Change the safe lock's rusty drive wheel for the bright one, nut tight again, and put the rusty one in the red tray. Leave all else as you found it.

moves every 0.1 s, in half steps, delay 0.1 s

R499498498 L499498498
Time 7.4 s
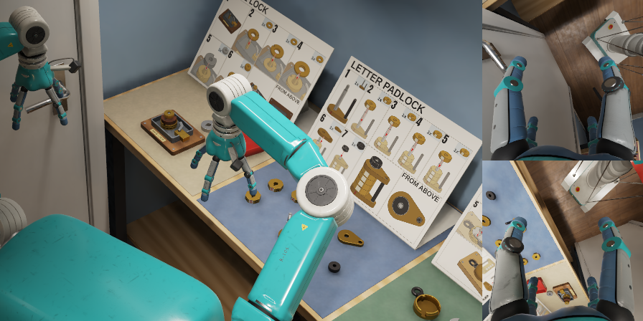C540 R513780569500600500413500550126t500427623i572500623m500572623r428500623e557739513 L407777614501600499586499450126t500573623i573500623m500427623r427500623e351744571

B500500497
B500500490
B500500478
R500496497 L500496497 B500500466
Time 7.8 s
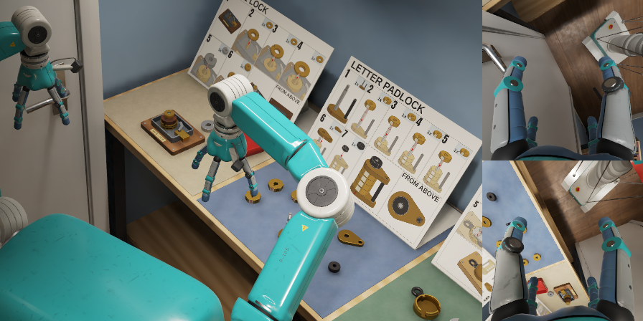C540 R515780567500600500415500552126t500427623i572500623m500572623r428500623e557739510 L410778616501600499585499447126t500573623i573500623m500427623r427500623e354744574

L503496497 B500499456
R503498500 B500497448
B500496441
R500498497 L500498500 B500495435
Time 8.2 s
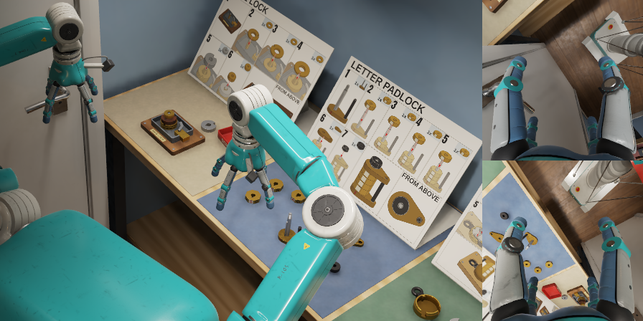C540 R526780558500600500423500564126t500427623i572500623m500572623r428500623e559739496 L430777622501600499576499435126t500573623i573500623m500427623r427500623e368744590

B500492429
B500490424
B500488422
B499486423
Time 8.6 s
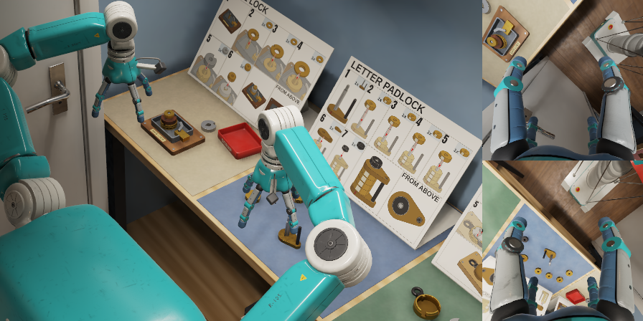C540 R541780542500600500440500580126t500427623i572500623m500572623r428500623e559739474 L461777626500600499560499420126t500573623i573500623m500427623r427500623e394744608

B499483427
R499496498 L499496498 B500480427
B500478429
L502498499 B500475436
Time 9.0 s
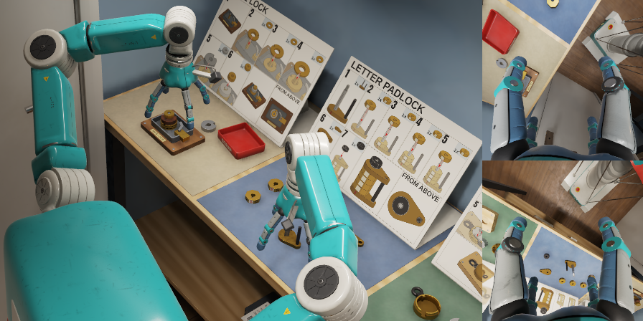C540 R551780524500600500459500591126t500427623i572500623m500572623r428500623e554739453 L492777623500600499541499409126t500573623i573500623m500427623r427500623e422743621

B501473441
R497498500 B503471446
B504469455
L500498500 B504468468
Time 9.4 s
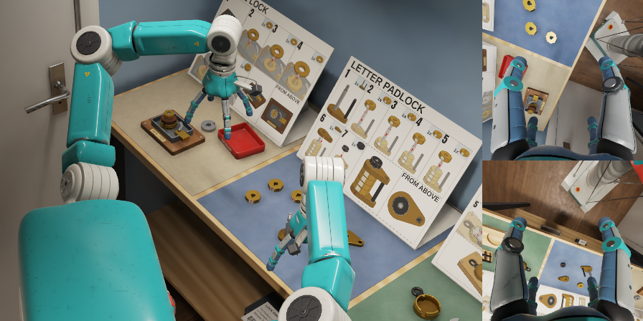C540 R556780508500600500475500597126t500427623i572500623m500572623r428500623e547739438 L514777616500600499525499403126t500573623i573500623m500427623r427500623e445743626

B504466483
R493494504 B504465491
L496496498
hold
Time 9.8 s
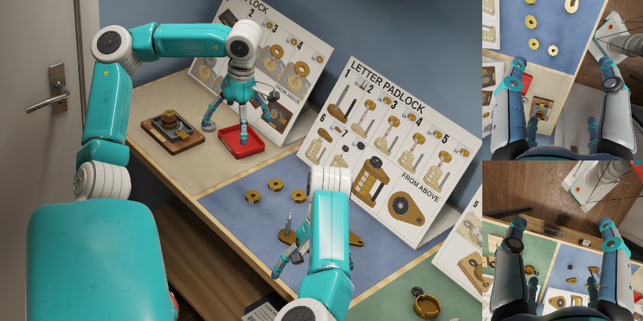C540 R557780506500600500478500598126t500427623i572500623m500572623r428500623e545739436 L519777614500600499521499402126t500573623i573500623m500427623r427500623e450744627

hold
L497498500
hold
hold
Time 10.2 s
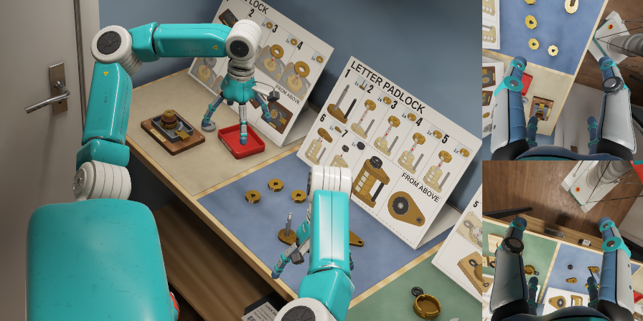C540 R557780506500600500478500598126t500427623i572500623m500572623r428500623e545739436 L519777615500600499521499402126t500573623i573500623m500427623r427500623e450744627

hold
L489502512500502500500t500492500i491500500m500509500r509500500 B500500500
L481508527502506499500t500488500i488500500m500512500r512500500
L464516544503510500500t500489500i489500500m500511500r511500500e476546521
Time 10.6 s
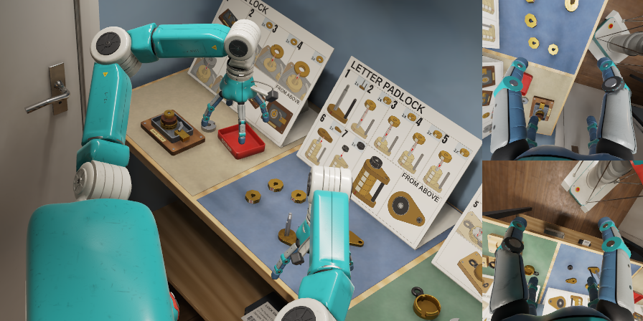C540 R556780505500600500479500598126t500427623i572500623m500572623r428500623e544739435 L517778617500600499519499402117t500566624i565500624m500435624r435500624e448746628

R497498503 L454522563501514502500t500491499i490500499m500510499r510500499
L444530582500518500500t500494500i489500500m500511500r511500500
L435530587500524500500t500495500i489500500m500511500r511500500
L434532588500526500500t500495500i488500500m500512500r512500500
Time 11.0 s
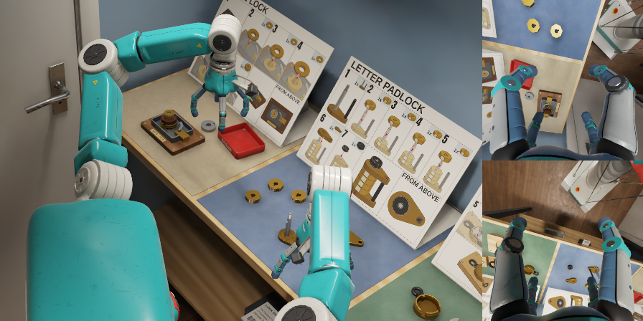C540 R556780506500600500478500598126t500427623i572500623m500572623r428500623e545739436 L505785634501600500505500400095t500556623i553500623m500447623r447500623e438760632

R500496497 L442534589501528502500t500494500i488500500m500512500r512500500
L442536592501528502500t500492500i488500500m500512500r512500500e459536498
R499498498 L438534590500528500500t500491500i488500500m500512500r512500500e462524496
L435534590500530500500t500491500i488500500m500512500r512500500e465512493
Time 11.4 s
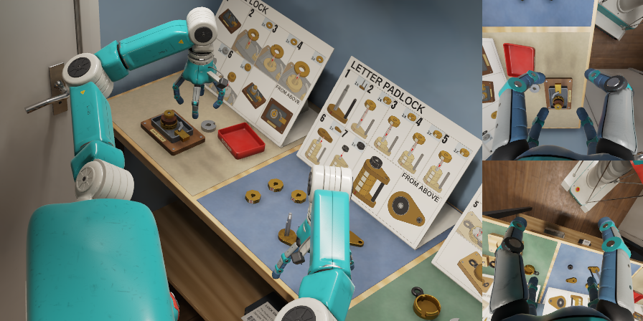C540 R557780506500600500478500598126t500427623i572500623m500572623r428500623e545739436 L492793654501600499485500401073t500548623i539500623m500461623r461500623e429768632

L436534589501530502500t500492500i489500500m500511500r511500500e468504490
L438540587501528502500t500488500i495500500m500505500r505500500e474500491
L442546583500526500500t500488500i496500500m500504500r504500500e486502496
L451552569500522500500t500494500
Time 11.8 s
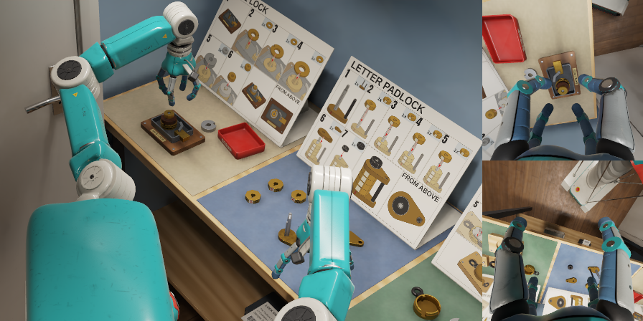C540 R557780506500600500478500598126t500427623i572500623m500572623r428500623e545739436 L479802673500600499465499406052t500535623i530500623m500470623r470500623e424769631

L465552551501516502500t500491497i483500494m500517494r517500494
L481542530501512502500t500496500i499500500m500501500r501500500
L492532512502508499500t500490497i488500495m500512495r512500495
L497518503t500500501i507500502m500493502r493500502
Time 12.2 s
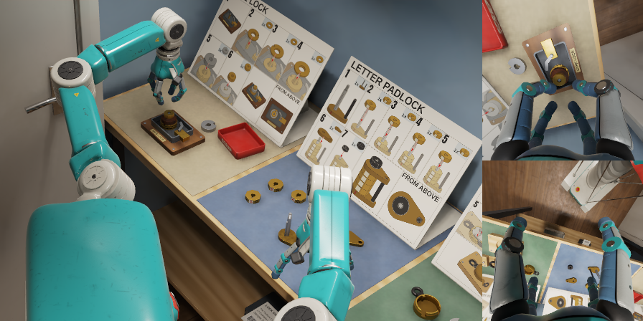C540 R557780506500600500478500598126t500427623i572500623m500572623r428500623e545739436 L474812681500600500456500410036t500527622i523500621m500477621r477500621e423770631

L497506500
L499500498
hold
hold
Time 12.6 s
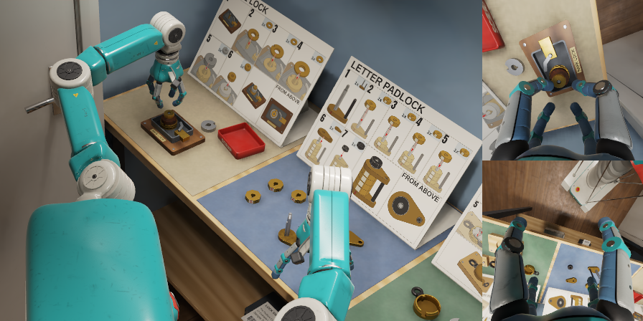C540 R557780506500600500478500598126t500427623i572500623m500572623r428500623e545739436 L474813681500600500456500410042t500528623i528500623m500472623r472500623e422770630

hold
hold
hold
L499494498
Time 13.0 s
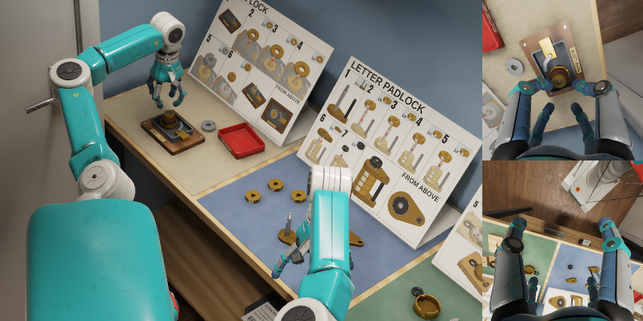C540 R557780506500600500478500598126t500427623i572500623m500572623r428500623e545739436 L474813681500600500456500410043t500528623i528500623m500472623r472500623e422770630

hold
hold
hold
L507520496
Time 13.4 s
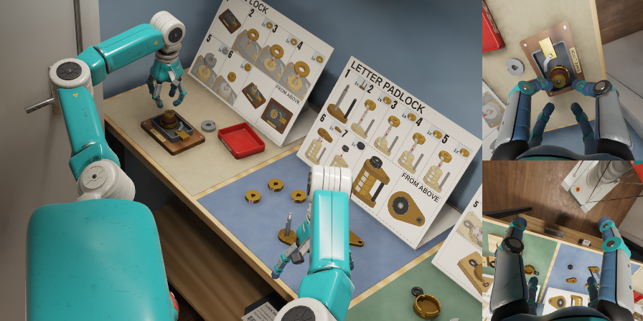C540 R557780506500600500478500598126t500427623i572500623m500572623r428500623e545739436 L474813680501600500456500410043t500528623i528500623m500472623r472500623e422770630

L515542493
L512542495
L504532499
L500520500
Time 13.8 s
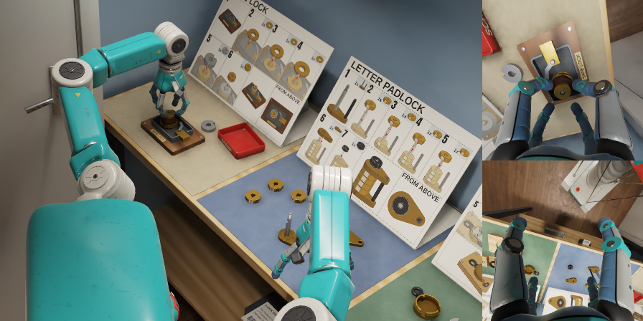C540 R557780506500600500478500598126t500427623i572500623m500572623r428500623e545739436 L477822680500600500456500410043t500528623i528500623m500472623r472500623e423770631

L497512500t500496500i497500500m500503500r503500500
Lt500489500i489500500m500511500r511500500
L499500498t500489500
Lt500491497i486500495m500514495r514500495
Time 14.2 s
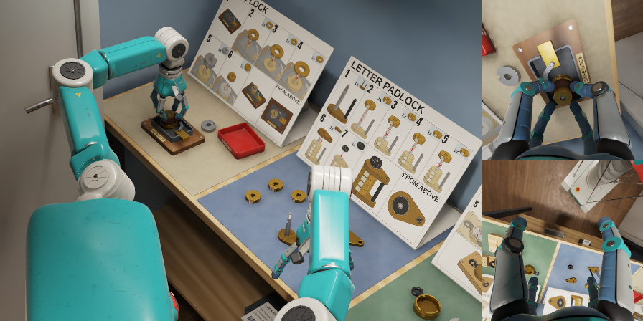C540 R557780506500600500478500598126t500427623i572500623m500572623r428500623e545739436 L477824679501600500456500410027t500520623i521500623m500479623r479500623e423770631

Lt500498500i498500500m500502500r501500500
Lt500491496i488500495m500513494r514500494
Lt500478487i471500481m500531480r532500480
Lt500473481i465500472m500537471r538500470
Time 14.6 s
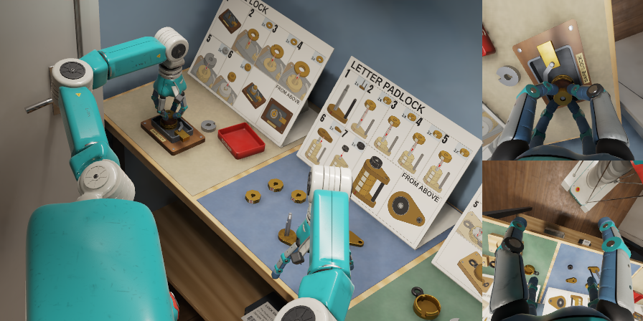C540 R557780506500600500478500598126t500427623i572500623m500572623r428500623e545739436 L477824679500600500456500410022t500517622i516500622m500482622r481500623e423770631

Lt500473481i465500472m500537470r538500470
L498496501500492500500t500470477i462500466m500540464r541500463
L498496501500450500500t500468474i460500461m500542459r543500458e501504502
L498496501501404502500
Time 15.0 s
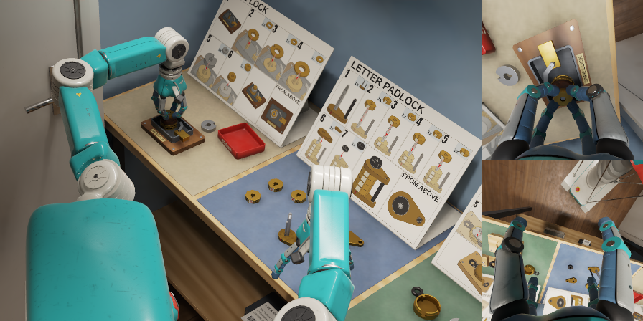C540 R557780506500600500478500598126t500427623i572500623m500572623r428500623e545739436 L477824679500600499469500405020t500515621i515500621m500482622r481500622e423770631

L497496503503384500500t500470475i461500462
L495496504502378499500t500470476e501502502
L495496504502376499500m500543458r544500457
L494496502502376499500t500469475i461500461m500544456r545500455
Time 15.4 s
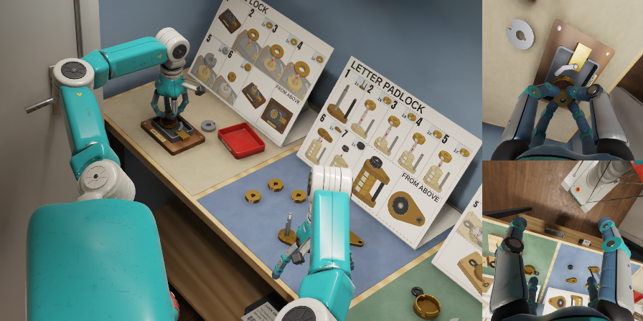C540 R557780506500600500478500598126t500427623i572500623m500572623r428500623e545739436 L477824680500600500553500415020t500515621i514500621m500482622r481500622e423770631

L494496502502378499500e496500498
L494496500502378499500
L494496500500380500500m499544457r544500456
L494496500500380500500e499500498
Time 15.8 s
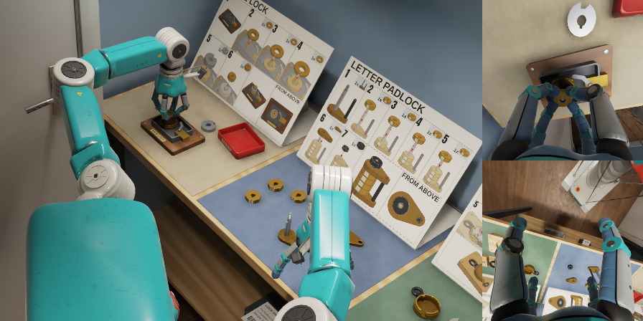C540 R557780506500600500478500598126t500427623i572500623m500572623r428500623e545739436 L477824680500600500599500489020t500515621i514500621m500482622r481500622e423769631

L495496497502380499500
L495496497502378499500
L496496495500378500500t500470476i461499462m499543457r544499457e499498498
L497496497500380500500
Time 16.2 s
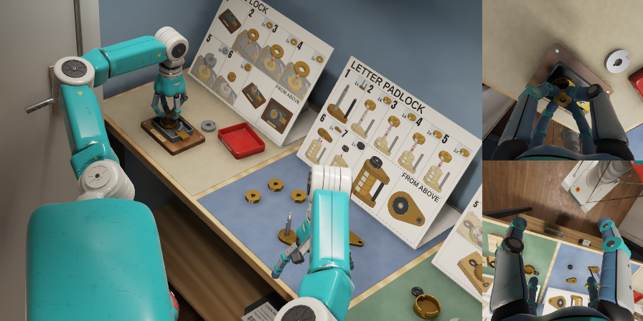C540 R557780506500600500478500598126t500427623i572500623m500572623r428500623e545739436 L476824680500600500570500571020t500515621i515500621m500482622r481500622e423769631

L499496496503380500500
L499494496503378500500i461499462m499543457r544499457e497502500
L499496496502378499500i461499462m499543457r544499456
L502496496502380499500i461499462m499543457r544499457
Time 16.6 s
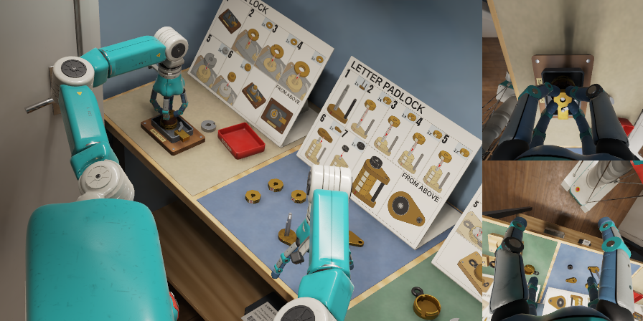C540 R556779506500600500478500598126t500427623i572500623m500572623r428500623e545739436 L476824680500600500488500599020t500515621i514500621m500482622r481500622e423769630

R499498498 L502494496500380500500i461499462m499543457r544499457e500502500
L503494497500380500500i461499462m498543457r544499457
L503496497503380500500i461499462m498543457r544499456
L504496499503380500500t500476484i467499474m498537471r538499470
